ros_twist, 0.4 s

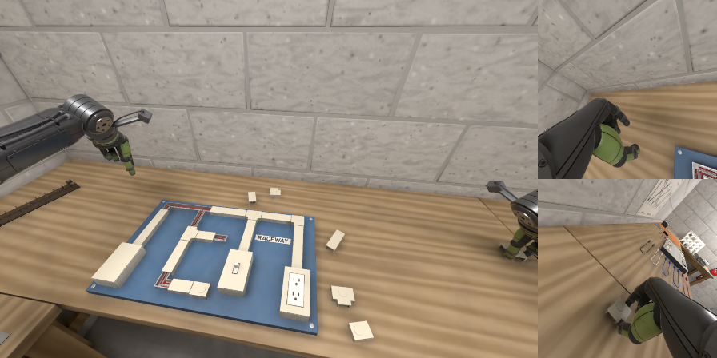R 522 -586 17, 1 -5 -100, 22 -97 5, 14, tips 15 26 124, 15 67 125, 7 44 67, -10 40 59, -21 40 54. L 563 513 152, 0 0 -100, -76 -65 -1, 22, tips 15 -21 124, 15 -73 125, 6 -43 74, -10 -40 66, -21 -39 59. Base. Camera 109 14 497, 79 13 -60, 16 -99 0

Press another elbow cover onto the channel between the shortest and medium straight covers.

right_twist: {linear: {x: 0.000, y: 0.001, z: 0.028}, angular: {x: 0.00, y: 0.00, z: 0.00}}
right_gripper: {position: 0.000}
right_thumb: {thumb_x: 0.000, thumb_y: 0.000, thumb_z: 0.000}
right_index: {index_x: 0.000, index_y: 0.000, index_z: 0.000}
right_middle: {middle_x: 0.000, middle_y: 0.000, middle_z: -0.005}
right_ring: {ring_x: 0.000, ring_y: 0.002, ring_z: -0.002}
right_little: {little_x: -0.001, little_y: 0.002, little_z: -0.003}
left_twist: {linear: {x: 0.000, y: 0.000, z: 0.000}, angular: {x: 0.00, y: 0.00, z: 0.00}}
left_gripper: {position: 0.022}
left_thumb: {thumb_x: 0.000, thumb_y: 0.000, thumb_z: 0.000}
left_index: {index_x: 0.000, index_y: 0.000, index_z: 0.000}
left_middle: {middle_x: 0.000, middle_y: 0.000, middle_z: 0.000}
left_ring: {ring_x: 0.000, ring_y: 0.000, ring_z: 0.000}
left_little: {little_x: 0.000, little_y: 0.000, little_z: 0.000}
cmd_vel: {linear: {x: 0.000, y: 0.000}, angular: {z: 0.000}}
